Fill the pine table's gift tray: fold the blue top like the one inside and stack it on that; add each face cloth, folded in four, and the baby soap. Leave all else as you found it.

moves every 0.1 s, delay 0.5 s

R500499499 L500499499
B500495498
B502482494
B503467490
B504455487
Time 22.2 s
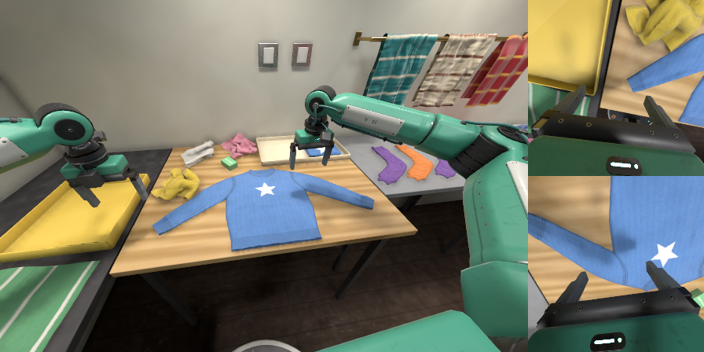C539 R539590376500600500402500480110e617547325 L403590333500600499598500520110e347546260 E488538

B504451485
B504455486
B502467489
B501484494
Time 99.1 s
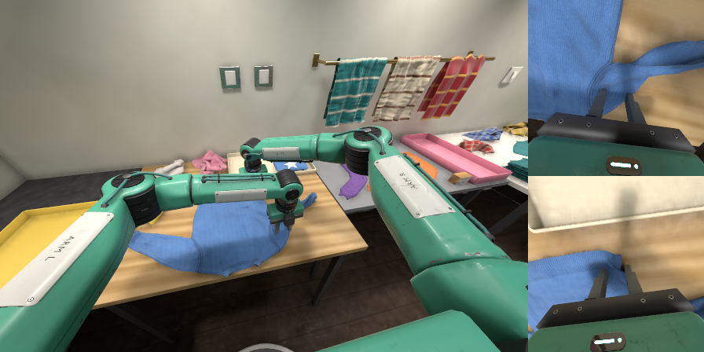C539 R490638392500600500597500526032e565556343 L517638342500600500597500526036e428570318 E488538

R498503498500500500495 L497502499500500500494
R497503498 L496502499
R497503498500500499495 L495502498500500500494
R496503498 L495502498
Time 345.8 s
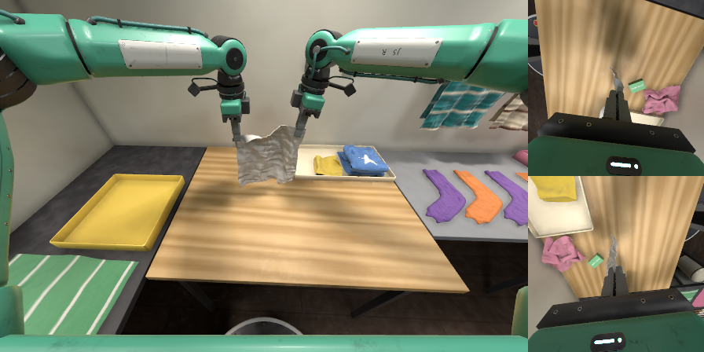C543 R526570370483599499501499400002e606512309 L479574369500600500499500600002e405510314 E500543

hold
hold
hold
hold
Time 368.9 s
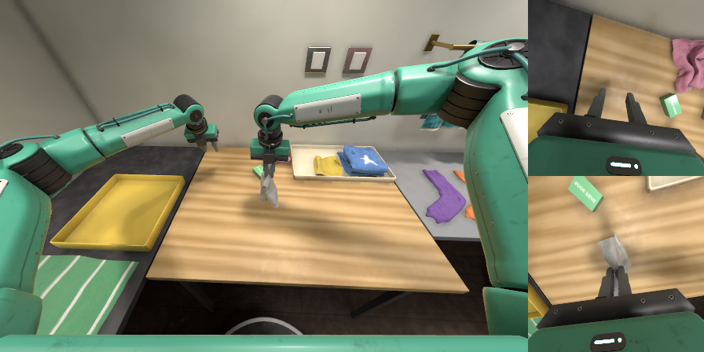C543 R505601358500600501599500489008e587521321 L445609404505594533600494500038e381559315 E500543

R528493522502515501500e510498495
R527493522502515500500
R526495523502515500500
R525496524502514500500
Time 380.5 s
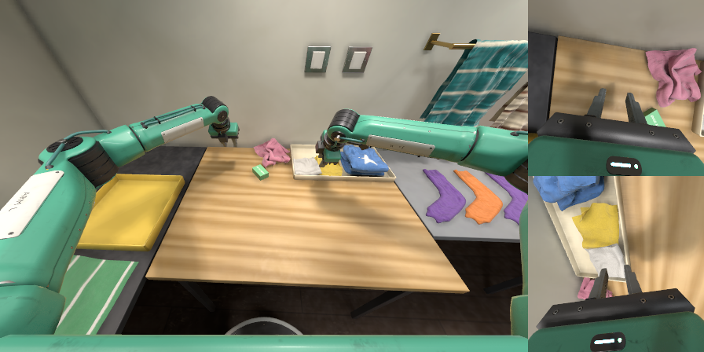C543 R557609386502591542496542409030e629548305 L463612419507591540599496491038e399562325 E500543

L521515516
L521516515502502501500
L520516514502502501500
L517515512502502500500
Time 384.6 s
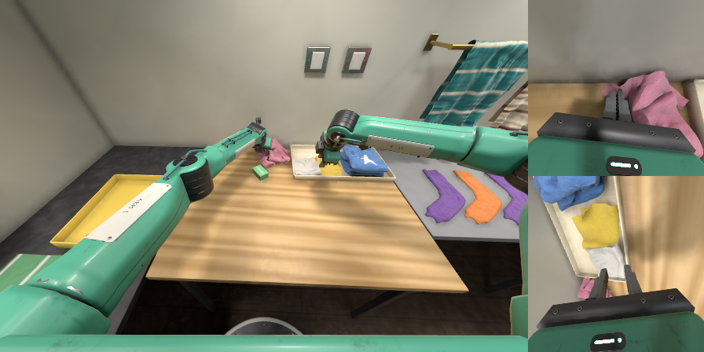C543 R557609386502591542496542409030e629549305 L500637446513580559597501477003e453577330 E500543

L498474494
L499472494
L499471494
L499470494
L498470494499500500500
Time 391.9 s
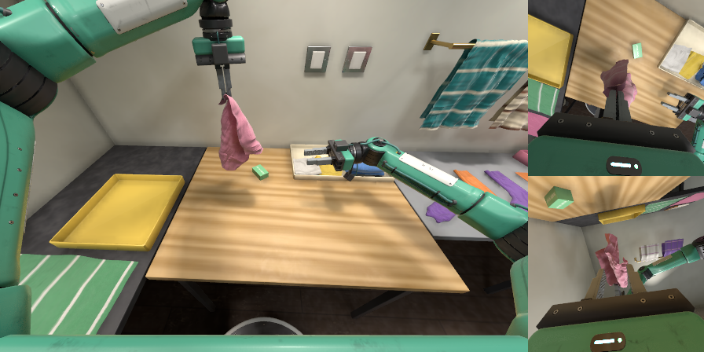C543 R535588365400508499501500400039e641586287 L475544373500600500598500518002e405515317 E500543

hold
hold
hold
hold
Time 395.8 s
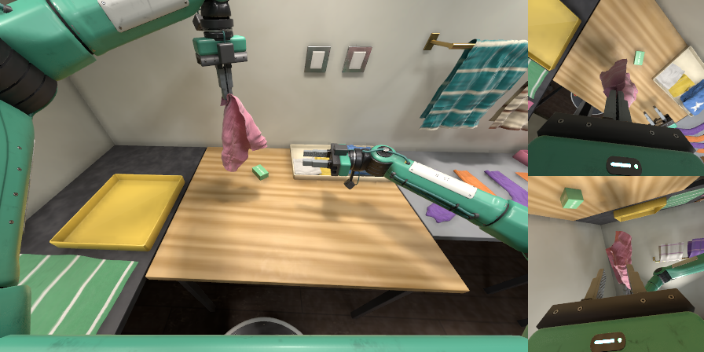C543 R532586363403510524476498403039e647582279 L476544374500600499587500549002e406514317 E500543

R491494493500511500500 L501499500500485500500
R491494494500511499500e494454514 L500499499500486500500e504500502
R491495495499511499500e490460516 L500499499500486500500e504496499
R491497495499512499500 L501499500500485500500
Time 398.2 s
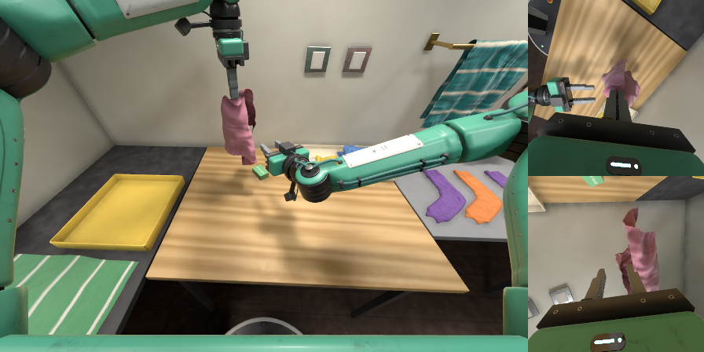C543 R504577368459514590409499459039e613534314 L480545376500600499467501595002e412507314 E500543

hold
R500499499
R501499499
hold
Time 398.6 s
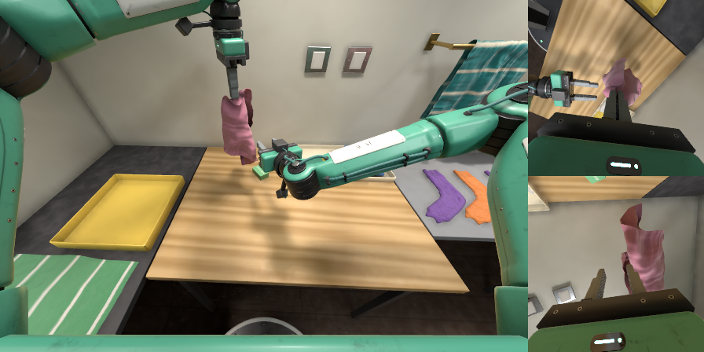C543 R502577370465515593406500465039e607533317 L480544376500600499465501594002e412506314 E500543

hold
hold
hold
hold
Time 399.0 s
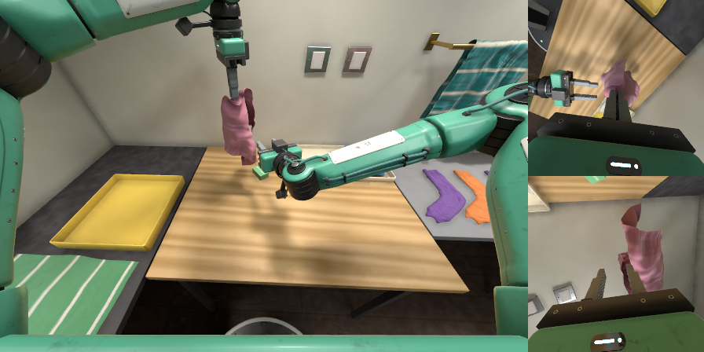C543 R502577370465515593406500465039e607533317 L480544376500600499465501594002e412506314 E500543

hold
hold
hold
hold
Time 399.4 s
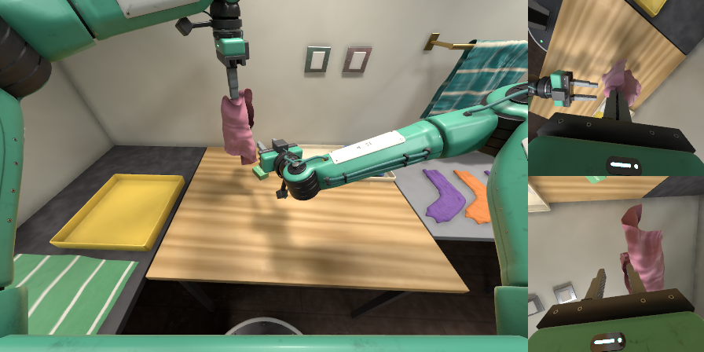C543 R502577370465515593406500465039e607533317 L480544376500600499465501594002e412506314 E500543

hold
hold
hold
hold
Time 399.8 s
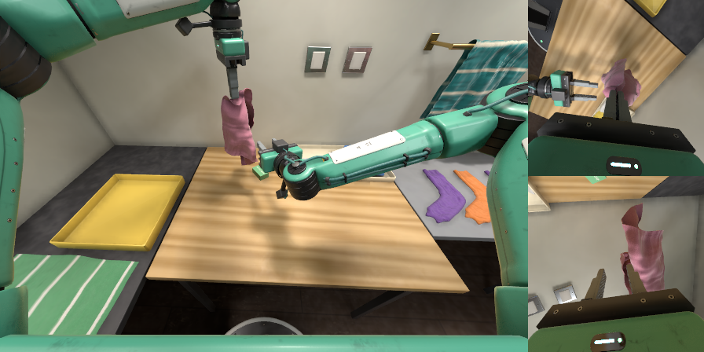C543 R502577370465515593406500465039e607533317 L480544376500600499465501594002e412506314 E500543

hold
hold
hold
hold
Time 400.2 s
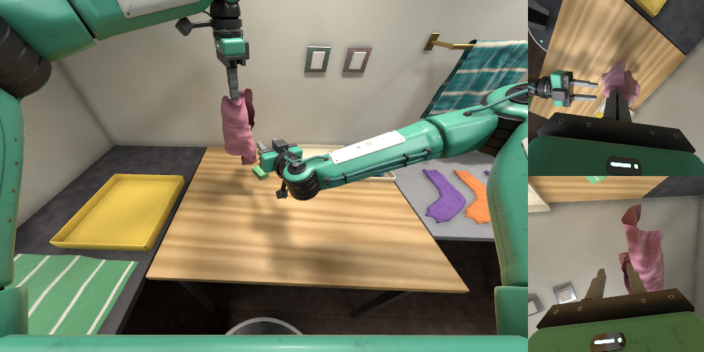C543 R502577370465515593406500465039e607533317 L480544376500600499465501594002e412506314 E500543

hold
hold
hold
hold
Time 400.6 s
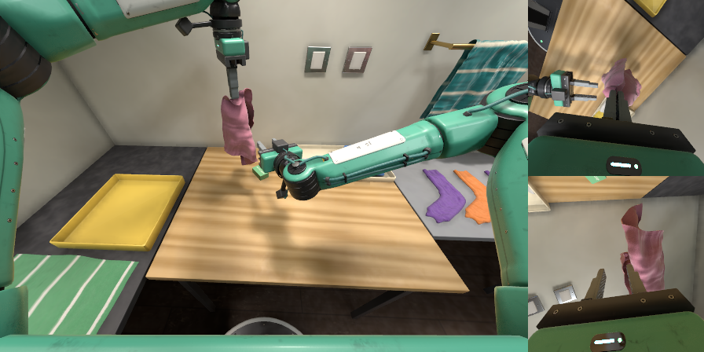C543 R502577370465515593406500465039e607533317 L480544376500600499465501594002e412506314 E500543

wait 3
R498499503501496501500
R497499507501493501500e509502496
R497500511501492500500e509502496
R495499514501492500500e509504497
R493500516501491501500e505508499
R493500517502491501500e503509500
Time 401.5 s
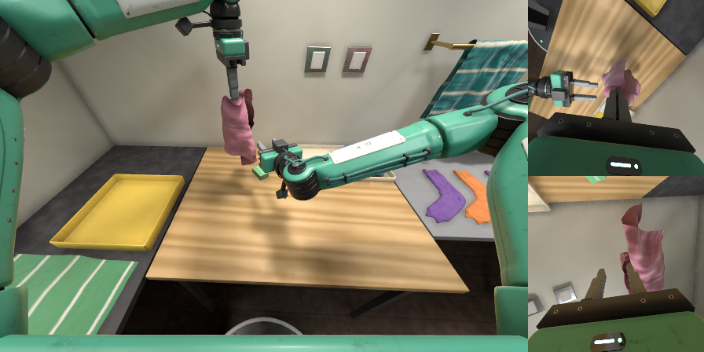C543 R502577370465515593406500465039e607533317 L480544376500600499465501594002e412506314 E500543

R493500517502492501500
R493500516501492501500
R493499514501492501500
R493500512501492500500
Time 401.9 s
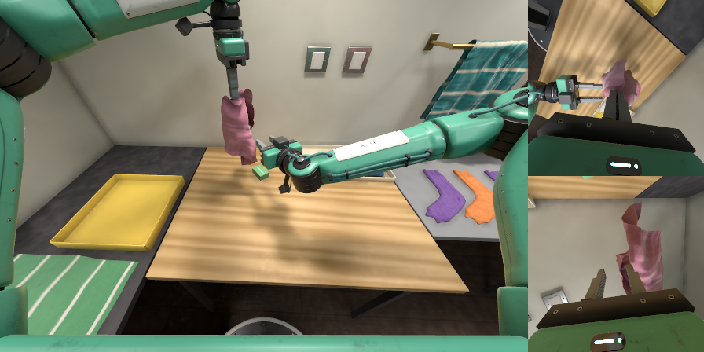C543 R500577374456513589410500456039e611535316 L480544376500600499465501594002e412507314 E500543

R493500510501495500500
R493499509e492503505
R493500508e492501505
R493500508e492502505
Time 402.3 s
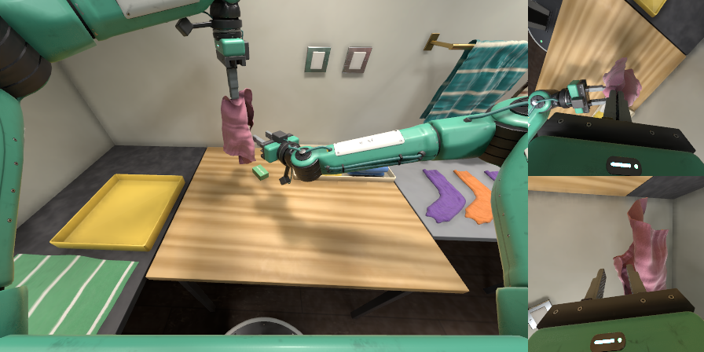C543 R497577383444510582417499444039e612538316 L480545376500600499465501594002e412507314 E500543

R493500507e492502505
R493500506
R494500505
R495500505
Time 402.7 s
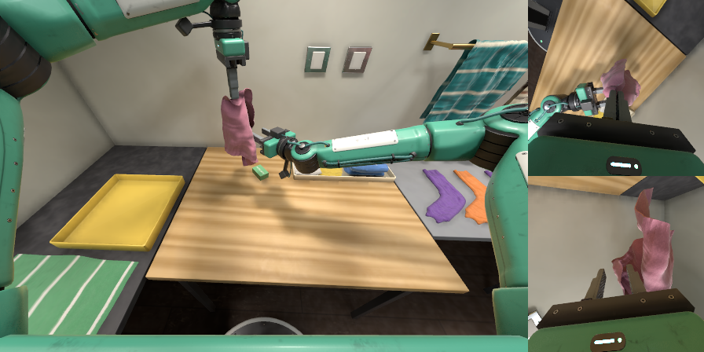C543 R494578388438509578422500438039e611541317 L480545376500600499465501594002e412506314 E500543

R496499503
R497499502
hold
hold
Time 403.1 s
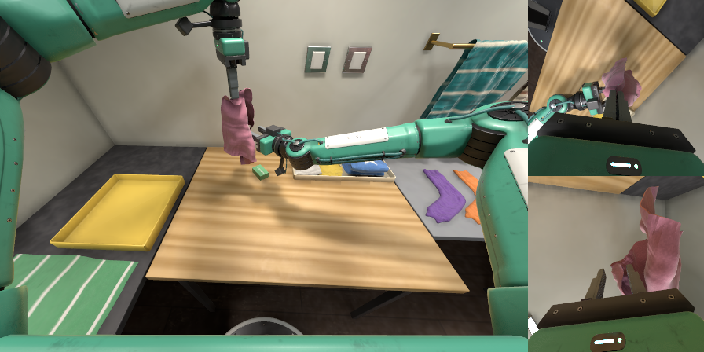C543 R491578392438509578422500438039e608541319 L480544376500600499465501594002e412506314 E500543

hold
hold
hold
hold
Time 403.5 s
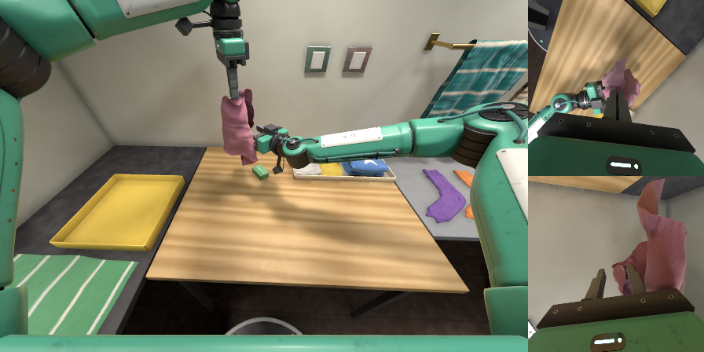C543 R489578394438509578422500438039e606542320 L480544376500600499465501594002e412506314 E500543

hold
hold
hold
hold
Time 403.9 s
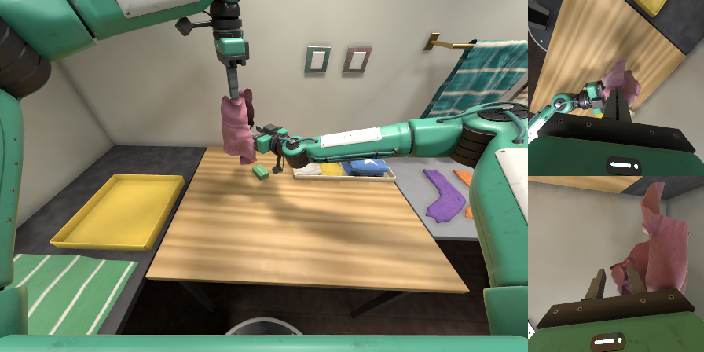C543 R489578394438509578422500438039e606542320 L480544376500600499465501594002e412506314 E500543

hold
hold
hold
hold
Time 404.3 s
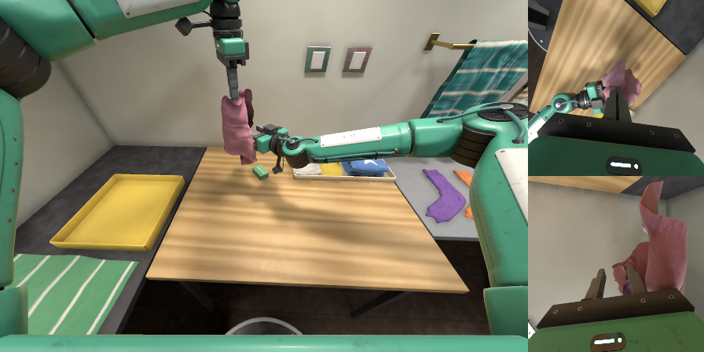C543 R489578394438509578422500438039e606542320 L480544376500600499465501594002e412506314 E500543

R499499499500500500491
R498499499500500500481
hold
R498499499500500500490
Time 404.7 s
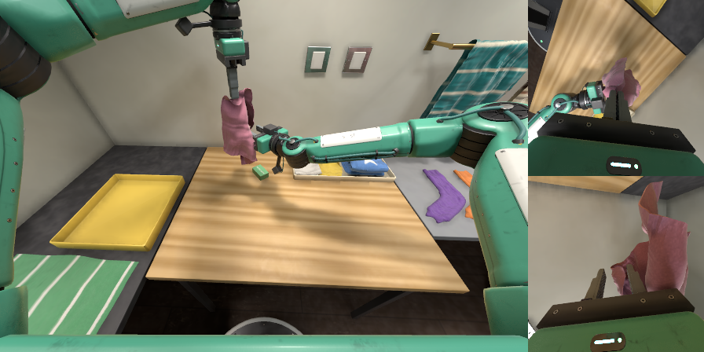C543 R489578394438509578422500438039e606542320 L480544376500600499465501594002e412506314 E500543

R498499498
R498499498
hold
R499499499
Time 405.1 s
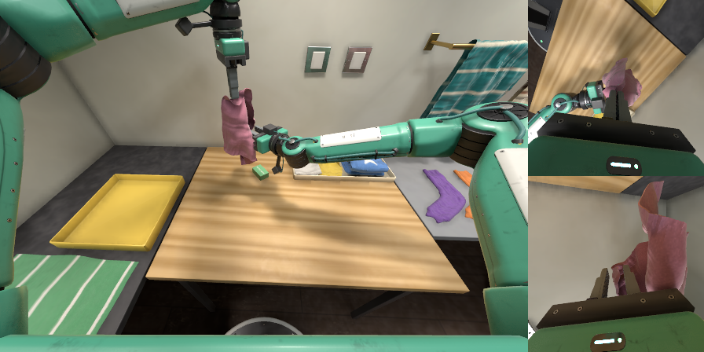C543 R489578394438509578422499438020e606542320 L480544376500600499465501594002e412506314 E500543

R499499499500500500495
R499499499500500500495
hold
hold
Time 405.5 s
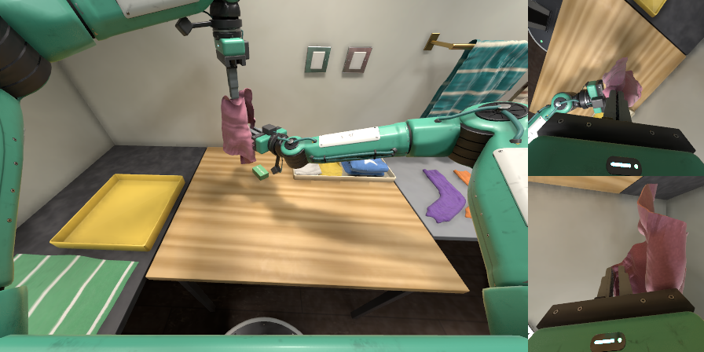C543 R488579394438510578422499438010e605542320 L480544376500600499465501594002e412506314 E500543

hold
hold
hold
hold
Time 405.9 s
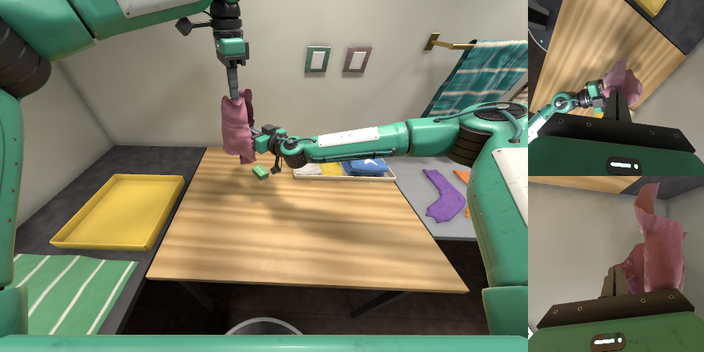C543 R488579394438510578422499438002e605542320 L480544376500600499465501594002e412506314 E500543

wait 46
R503500498500498498500 L500501498
R507501497498497496500 L500504498500501499500
R510502497497496494500 L501505498
R510503498497496493500 L501505497501502499500
R511502497497496493500e504481493 L500506497501502499500
R512502496497495493500e504479492 L500506498500502499500
R513502496496495492500e502478492 L500506498500502498500
R514502497496495491500e502477491 L501507497501502498500
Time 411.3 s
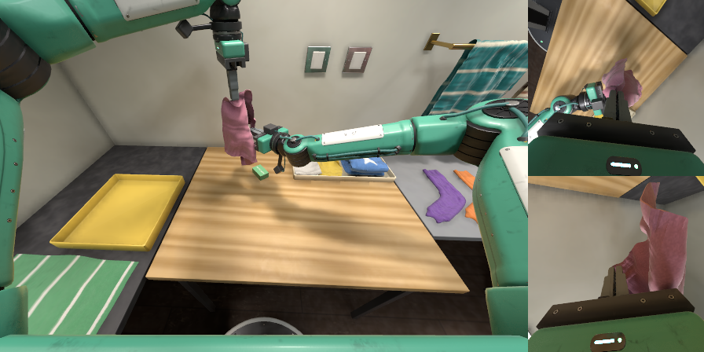C543 R490579394436513576424501435002e606540319 L480546375501600499466501594002e411507314 E500543

R513502496496494491500e499475491 L500508497501503499500
R513502495495494490500e496473491 L500508497500503499500
R513501494495494490500e494472490 L501508498500503498500
R514500494495494490500 L500508498
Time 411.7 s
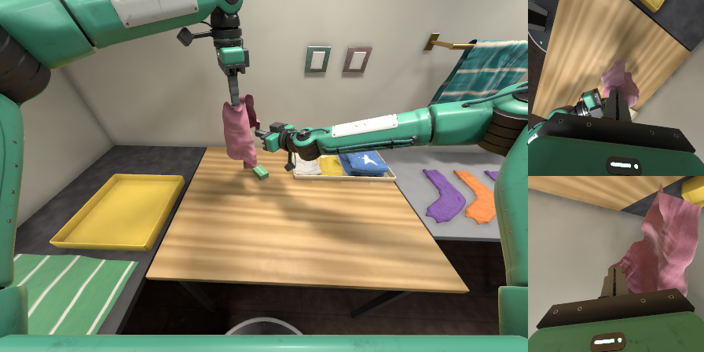C543 R495581393433524570429506430002e609532316 L480549375502600500469501595002e410508315 E500543

R514500494495494490500 L500509497500502499500
R514499493495493489500 L500509497501503498500
R514499493495493489500 L501509497501503498500e497504501
R513498493495493489500 L500509497500503499500
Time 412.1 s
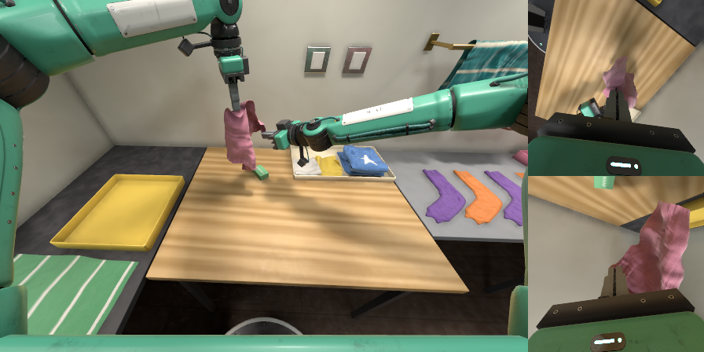C543 R501582391432538562436511424002e609521311 L481553374504600500473501596002e407510315 E500543

R513498492495493489500 L501509497500503499500
R513498492495493489500 L501510498500503498500
R511497491495493489500e486485495 L500510498501504498500
R510496491495493488500e491491497 L500510497501504498500
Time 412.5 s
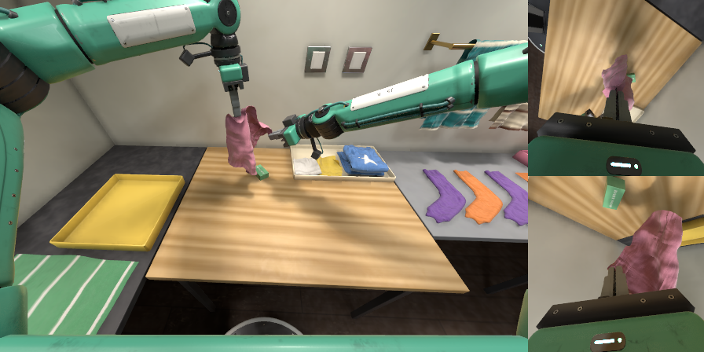C543 R506582389432551553445513418002e605508306 L481556374506600500476501597002e405513316 E500543

R511496491495493488500e493494498 L501509497500503498500
R510496491495493489500e492495499 L501509497500503499500
R509496491495493489500e491495500 L501509497501503499500
R508495491495494489500e491496501 L501509497501503498500
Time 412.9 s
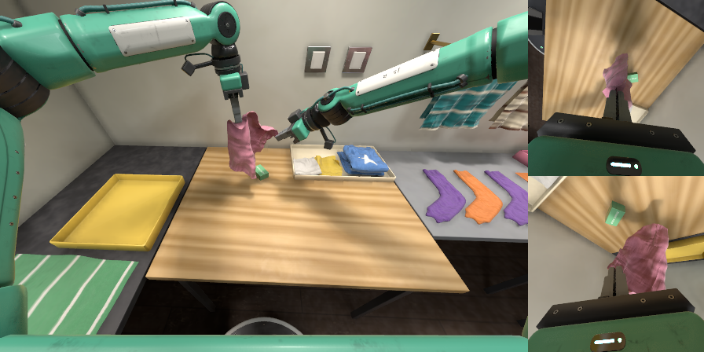C543 R512582386437565542457515411002e599497301 L481561373509600500480502598002e403515316 E500543

R506495490495494490500e493498502 L500509497500503498500
R505495490495493490500e494501503 L500509497500503499500
R505495491495493490500e496504505 L501509498500503499500
R505495491495494490500e497505506 L501508498501503499500
